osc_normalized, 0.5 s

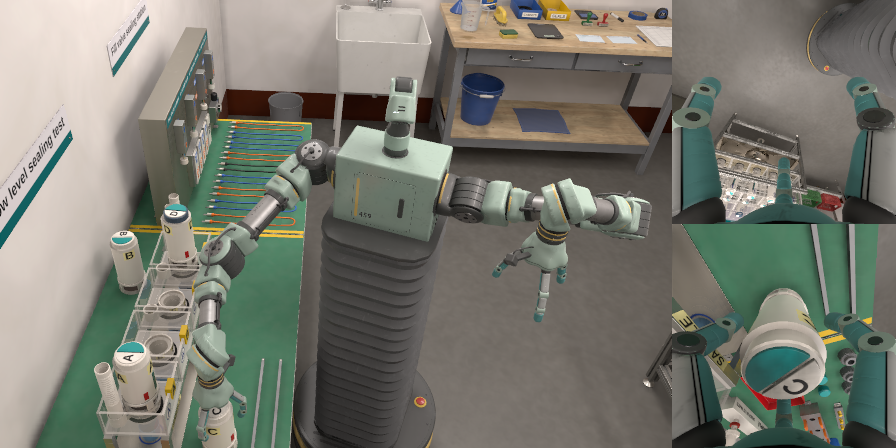R 621 -237 129, -1 0 -100, 49 87 0, 100, tips 0 -58 147, 50 29 147, -50 29 147. L 304 401 526, 0 0 -100, -26 -97 0, 142, tips 0 82 147, 71 -41 147, -71 -41 147. Base. Camera 1347 277 1447, -74 -24 -63, -34 94 5

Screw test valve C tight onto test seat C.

[-0.003, -0.001, -0.041, 0.000, 0.000, 0.000, -0.39, 0.000, 0.013, 0.000, -0.007, -0.009, 0.000, 0.011, -0.004, 0.001, 0.000, 0.000, 0.000, 0.000, 0.000, 0.000, -1.00, 0.000, 0.000, 0.000, 0.000, 0.000, 0.000, 0.000, 0.000, 0.000, 0.000, 0.000, 0.000]
